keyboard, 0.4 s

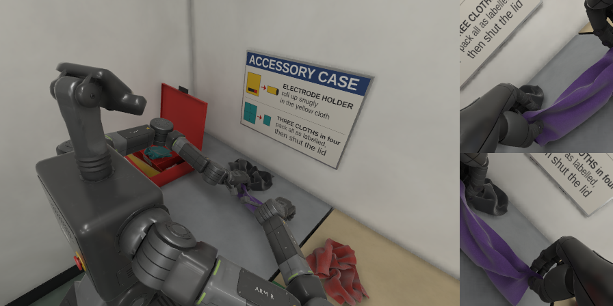R 228 681 591, 19 96 19, 54 -26 80, 1, tips 15 41 123, 21 56 126, 4 57 125, -13 50 122, -28 52 109. L 94 684 728, 18 96 19, -80 26 -54, 0, tips 15 -46 122, 21 -60 125, 4 -57 124, -12 -54 121, -28 -56 110. Base. Camera 1559, 3 55 83, 100 -5 0

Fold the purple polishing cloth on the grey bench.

R> a11 f13 s11 i2 l2 x1 L> a11 f12 s11 i3 l2
